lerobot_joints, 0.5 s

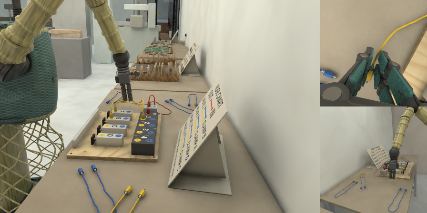R joints 141 8 36 124 -62 -35 75, 589 3 67, 14 1 -99, 7 -100 0, 13. Torso joints 583. Base. Camera 747 -1374 501, 2 94 -33, 100 -1 3
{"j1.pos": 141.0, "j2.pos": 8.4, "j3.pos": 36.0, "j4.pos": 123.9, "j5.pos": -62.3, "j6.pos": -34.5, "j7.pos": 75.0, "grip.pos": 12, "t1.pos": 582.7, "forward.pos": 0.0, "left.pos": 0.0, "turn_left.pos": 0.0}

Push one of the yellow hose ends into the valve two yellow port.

{"j1.pos": 140.2, "j2.pos": 16.9, "j3.pos": 36.1, "j4.pos": 128.2, "j5.pos": -79.6, "j6.pos": -26.5, "j7.pos": 48.9, "grip.pos": 6, "t1.pos": 582.5, "forward.pos": 0.1, "left.pos": 0.0, "turn_left.pos": 0.0}
